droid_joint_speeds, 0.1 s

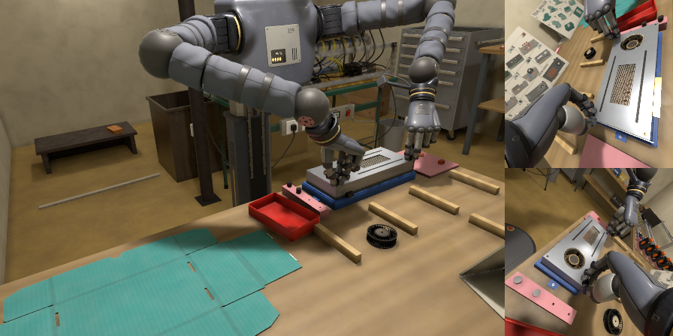R joints 91 44 -110 92 125 -49 -64, 510 -135 74, 0 0 -100, -7 100 0, 4, tips 15 36 124, 24 55 126, 6 54 125, -10 43 56, -22 42 51. L joints 103 44 -126 110 70 -27 30, 516 120 73, 0 0 -100, -67 74 0, 4, tips 15 -36 124, 24 -54 126, 6 -55 125, -10 -43 56, -22 -41 51. Torso joints 723. Base. Camera 1061 -686 468, -78 46 -43, 53 85 -4

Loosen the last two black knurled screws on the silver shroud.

[-0.11, -0.39, 0.09, -0.59, 0.31, -0.87, -1.28, 1.00, 0.000, 0.000, 0.000, 0.000, 0.000, 0.000, 0.000, 0.000, 0.000, 0.000, 0.000, 0.000, 0.000, 0.000, 0.000, -0.37, -0.02, 0.41, 0.26, -1.13, -1.04, 1.93, 1.00, 0.000, 0.000, 0.000, 0.000, 0.000, 0.000, 0.000, 0.000, 0.000, 0.000, 0.000, 0.000, 0.000, 0.000, 0.000, 0.017, 0.000, 0.000, 0.00]
